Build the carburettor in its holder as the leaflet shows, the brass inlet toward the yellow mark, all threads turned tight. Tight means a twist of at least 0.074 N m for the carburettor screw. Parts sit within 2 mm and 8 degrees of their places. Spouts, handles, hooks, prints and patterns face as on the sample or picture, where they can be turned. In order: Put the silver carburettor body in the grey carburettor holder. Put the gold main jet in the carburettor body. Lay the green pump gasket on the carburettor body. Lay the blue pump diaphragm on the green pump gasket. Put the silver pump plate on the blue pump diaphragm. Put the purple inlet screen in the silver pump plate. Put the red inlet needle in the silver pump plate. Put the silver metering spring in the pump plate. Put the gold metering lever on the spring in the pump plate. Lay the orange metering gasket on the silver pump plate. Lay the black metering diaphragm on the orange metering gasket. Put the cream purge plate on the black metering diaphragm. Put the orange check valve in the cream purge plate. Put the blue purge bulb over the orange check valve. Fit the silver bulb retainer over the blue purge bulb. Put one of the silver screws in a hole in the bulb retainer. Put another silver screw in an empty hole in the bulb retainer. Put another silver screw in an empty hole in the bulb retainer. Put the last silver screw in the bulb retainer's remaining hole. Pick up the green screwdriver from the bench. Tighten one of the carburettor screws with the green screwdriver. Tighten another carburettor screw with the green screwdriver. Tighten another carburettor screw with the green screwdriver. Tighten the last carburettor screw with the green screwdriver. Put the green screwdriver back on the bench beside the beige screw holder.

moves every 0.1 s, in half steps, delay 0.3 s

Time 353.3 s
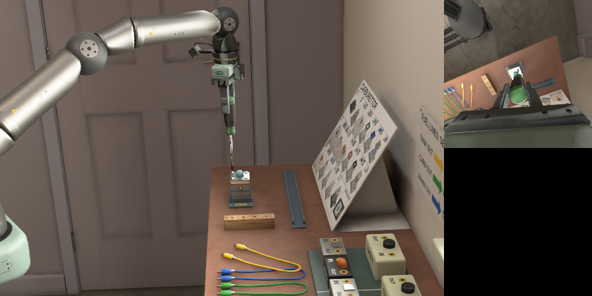C521 R497655713500600500520500598034e416603673

R501500496500384500500
R503500499500384500500
R503498499500384500500e504500495
R503498499500384500500
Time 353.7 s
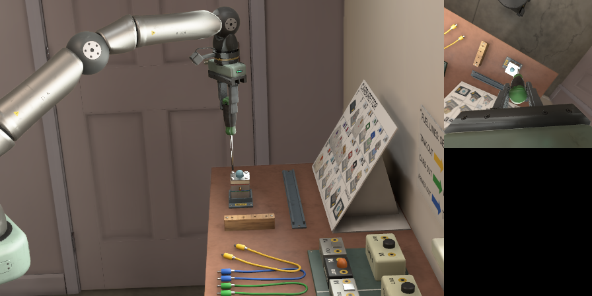C521 R497654712499600500436499577034e417602670

R502498501500384500500
R504500499500384500500
R504500501502384501500
R501498503502384501500
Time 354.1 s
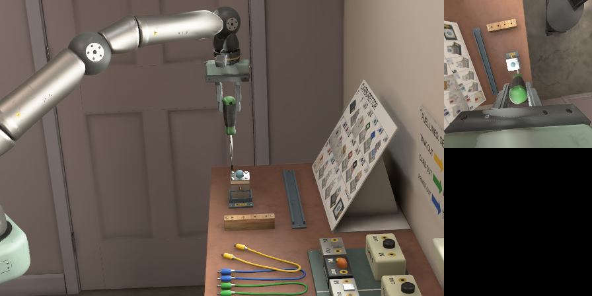C521 R498654712499600500400499498034e419601668

R501500503501390498500
R501508503501422498500
R500516500500466500500
R501512498500530500500
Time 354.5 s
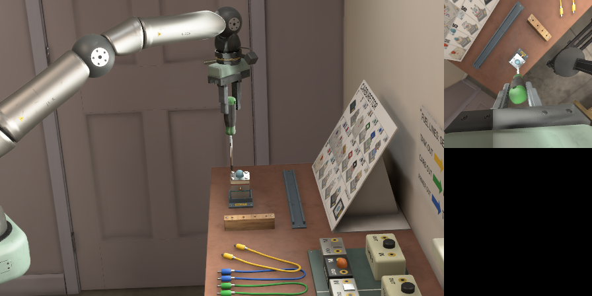C521 R499655712499600500439500421034e421602666

R499506497500586500500
R498506499499610502500
R498506499499614502500
R496506499500614500500e488498515
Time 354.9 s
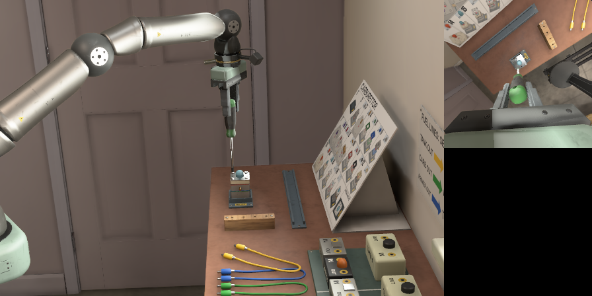C521 R499656712500600500443500418034e421602665

R496506501500614500500
R497506503500614500500
R497506501500614500500
R497506501500614500500
